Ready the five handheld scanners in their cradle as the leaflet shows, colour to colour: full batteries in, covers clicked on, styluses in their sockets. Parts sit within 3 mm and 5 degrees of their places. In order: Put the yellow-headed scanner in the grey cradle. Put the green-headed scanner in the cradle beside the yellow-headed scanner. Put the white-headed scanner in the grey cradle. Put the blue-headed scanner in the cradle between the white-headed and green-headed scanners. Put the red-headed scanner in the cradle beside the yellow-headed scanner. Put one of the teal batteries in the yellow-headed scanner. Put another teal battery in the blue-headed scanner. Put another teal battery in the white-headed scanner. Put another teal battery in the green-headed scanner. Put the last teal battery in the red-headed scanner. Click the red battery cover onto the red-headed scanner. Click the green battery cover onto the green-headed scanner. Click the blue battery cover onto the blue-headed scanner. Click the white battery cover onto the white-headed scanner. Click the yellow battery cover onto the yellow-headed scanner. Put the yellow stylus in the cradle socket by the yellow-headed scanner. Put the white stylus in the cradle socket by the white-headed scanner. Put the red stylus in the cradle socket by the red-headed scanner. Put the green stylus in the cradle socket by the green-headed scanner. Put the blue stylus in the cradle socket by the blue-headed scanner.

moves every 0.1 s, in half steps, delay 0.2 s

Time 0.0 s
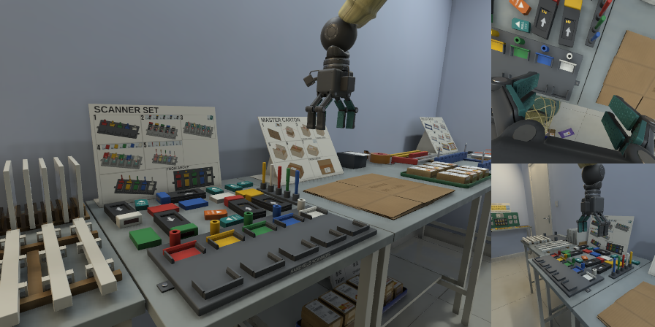C511 R558510439500600500580500560112e621370379

hold
B505500506
B518500521
R493502502 B530501535
B534501541
B528501533
B515500517
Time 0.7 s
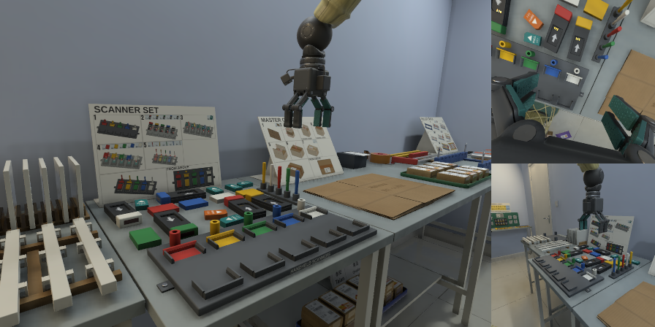C511 R539510442499600500575500566112e610370386

R512492491
hold
hold
hold
hold
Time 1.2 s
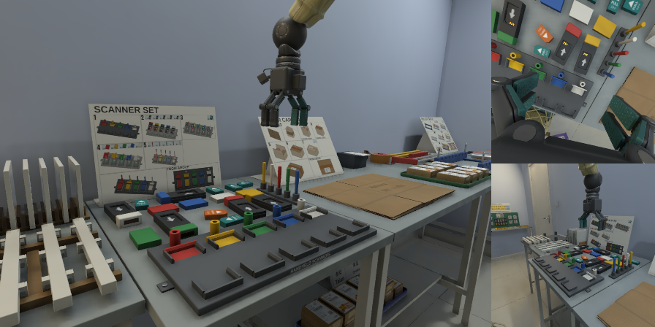C511 R528510443499600501572500569112e598370392

hold
R500508503
R492526514500502500460
R487552528500502500460
R486574535500502500461
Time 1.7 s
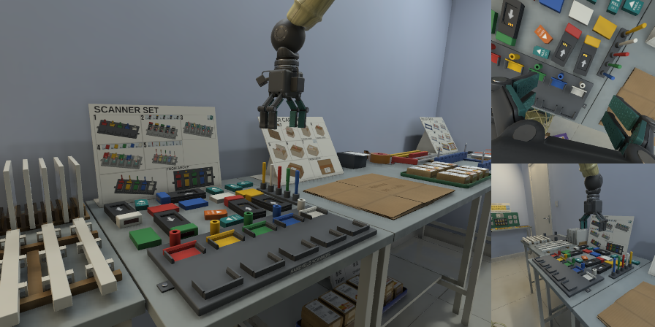C511 R527512444499600500572500569112e597370392

R487588538500502500500
R484596541500502500500
R484596541502504501500
R484596541
R484594538502502501500
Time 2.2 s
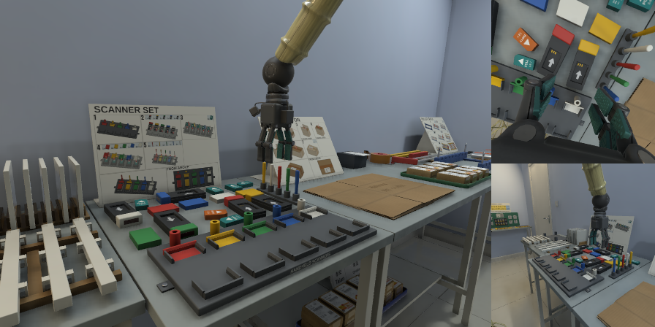C511 R523534455500600500574500567070e586383405

R485590534
R489572524502502501500e474556535
R495550514e485540524
R498524503e490520510
R498506499e496504502
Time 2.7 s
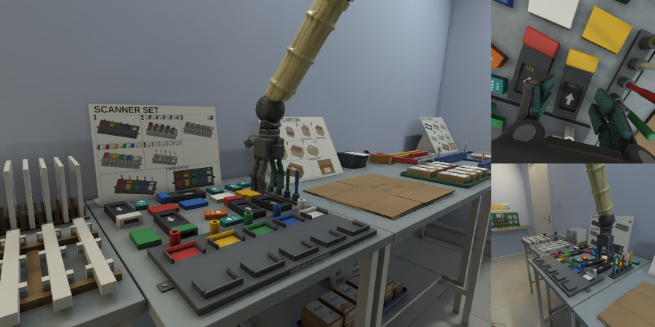C511 R520558464500600500576501565071e574403419

hold
hold
hold
hold
hold
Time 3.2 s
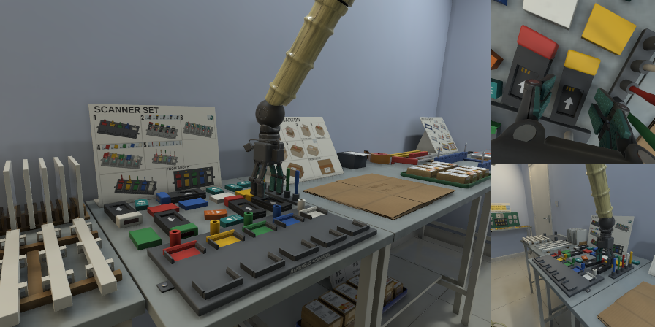C511 R520559464499600500576500565071e574404419

R498498499
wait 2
R500516497
R501532496498502499500
R502538497
R500530500500500500500
R501518498
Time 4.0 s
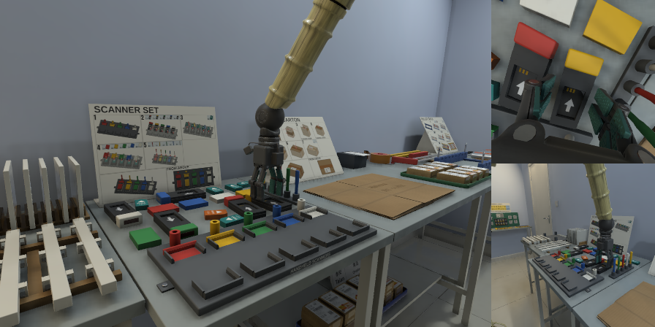C511 R520563463500600500576500565071e572406420

hold
hold
R498498499500500500477
hold
hold
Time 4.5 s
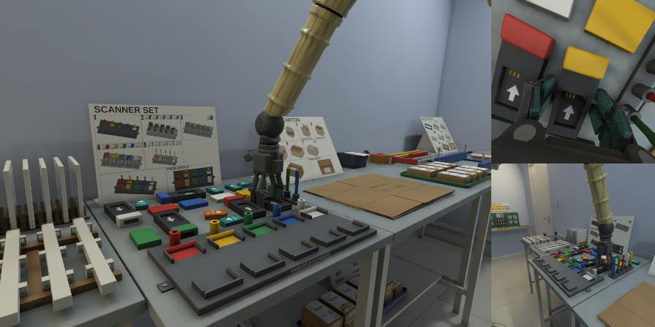C511 R520567463500600500576501565071e571409422

hold
R500496500
R501480498
R499458494
R494440475
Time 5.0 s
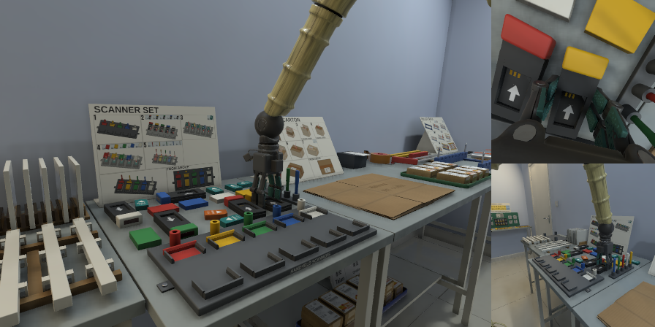C511 R520567463500600500576500565057e570409421

R489432454
R483446430500502500500
R479468412
R478488406500502500500
R478496406
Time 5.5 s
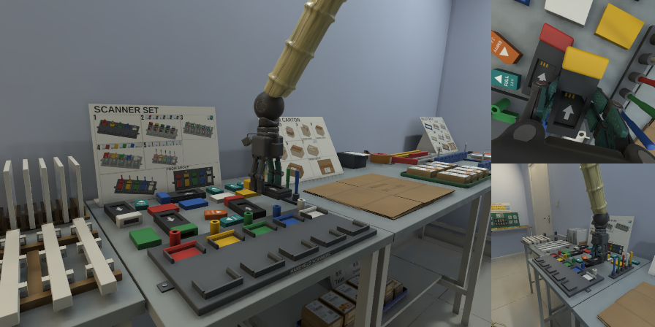C511 R517553454499600500576501564057e572397412

R479498402498502499500
R477498400e464480448
R477498400500502500500e465482449
R477498403e463484445
R479498404500502500500
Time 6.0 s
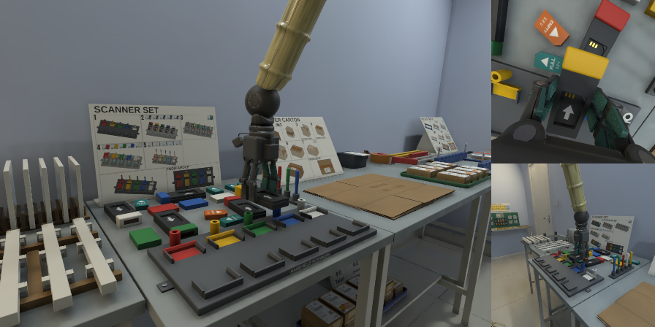C511 R511552427500600500578500563057e561389397

R477498403
R477498403497502500500
R479500404497502500500
R480508410
R481516418500502500500
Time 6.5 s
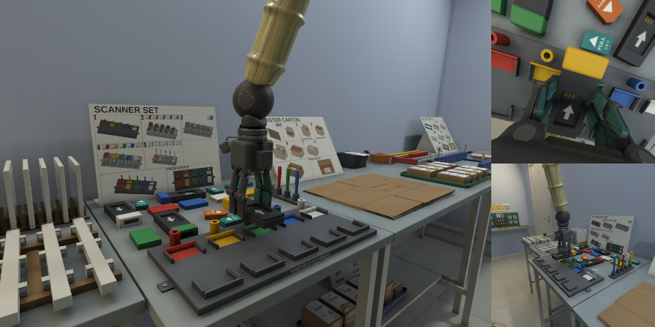C511 R504552397500600500579500561057e548384376

R485522446
R495526474
R499518492
R498506499
hold
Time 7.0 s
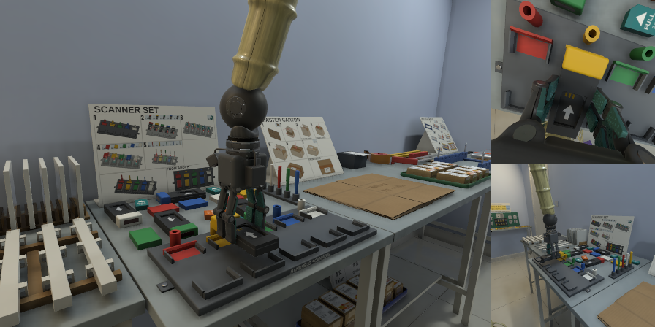C511 R501557382500600500580500560057e539387368

hold
R502498501
hold
hold
hold
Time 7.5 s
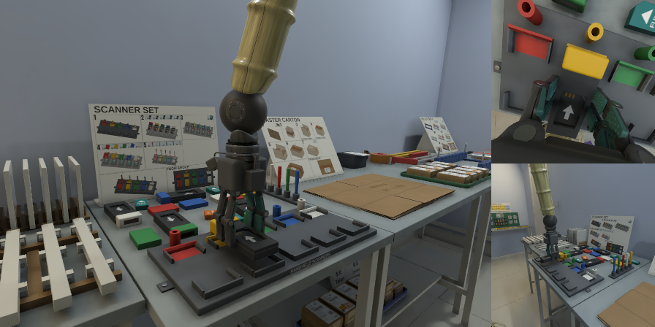C511 R501558382500600500580500561057e539387368

R503506500
R506514499498500499500
R503516500
R500516500
R500514500
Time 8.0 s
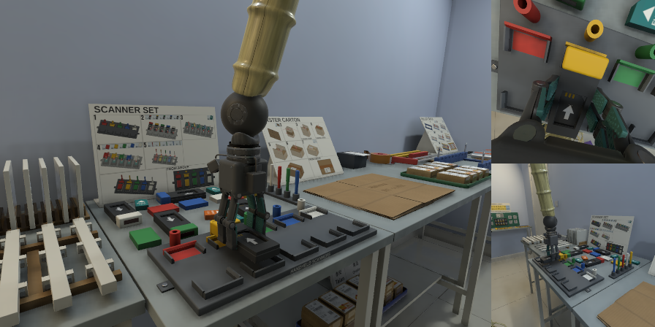C511 R501560382500600499580500561057e538389370

R500512500
R500510500
R500510500
hold
hold
